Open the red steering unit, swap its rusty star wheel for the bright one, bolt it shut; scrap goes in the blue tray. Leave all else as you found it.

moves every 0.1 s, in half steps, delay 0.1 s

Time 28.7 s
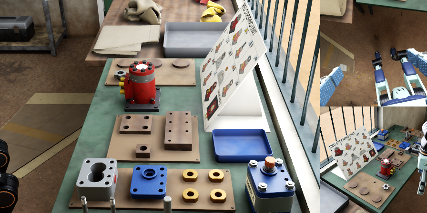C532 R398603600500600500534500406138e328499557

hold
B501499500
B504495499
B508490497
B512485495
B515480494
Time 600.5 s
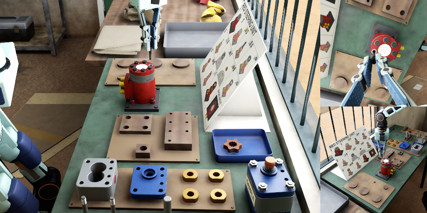C532 R489624543500600500415500447012e414510525

R500488500
hold
hold
R500500500
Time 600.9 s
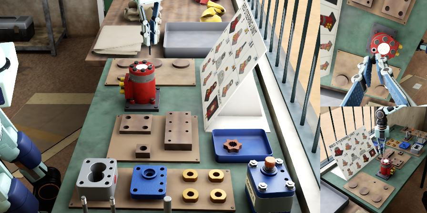C532 R490622543500600500415500447012e414510525

R500502500
R500514500
R501528499
R501534499
R500530500
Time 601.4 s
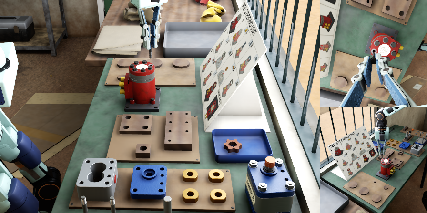C532 R490628542500600500415500447012e416511526

R500526500
R500522500
R500514500
hold
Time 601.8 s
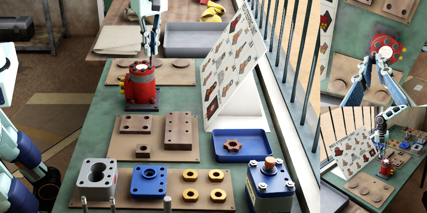C532 R490632542500600500415500447012e418513527

hold
hold
R501510499
R501520499
R500526500
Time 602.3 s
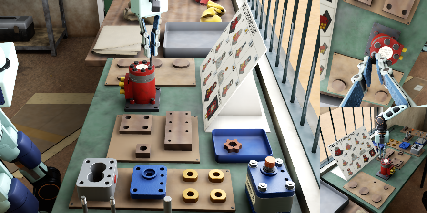C532 R490633542500600500415500447012e419513527

R499526501
R499524501
R500518500
R499510501
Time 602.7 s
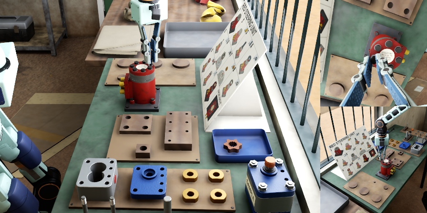C532 R490638542500600500415500447012e421515528

hold
R503500503
hold
R501500501500502500500
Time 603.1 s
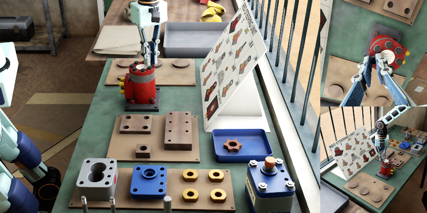C532 R489639542500600500415500447012e421515528

R501500501500514500500
R503500503500532500500
R503500503500562500500
R503500503500576500510
